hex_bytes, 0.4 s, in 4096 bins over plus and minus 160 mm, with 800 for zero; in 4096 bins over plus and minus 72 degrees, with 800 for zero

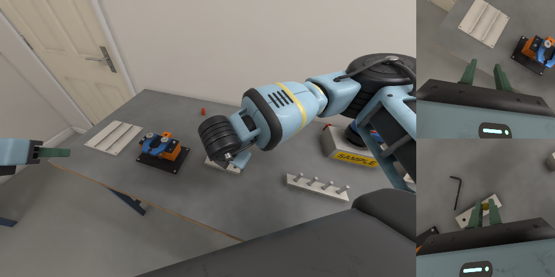R 84 385 268, 30 88 38, 79 0 -62, 14. L -395 285 217, 1 81 59, 100 1 -2, 38. Base. Head -14 47. Camera 445, 0 73 68, 100 0 0

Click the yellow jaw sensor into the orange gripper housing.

80240C5CF8D980D67FFFF800800800800800800A74800800800800800
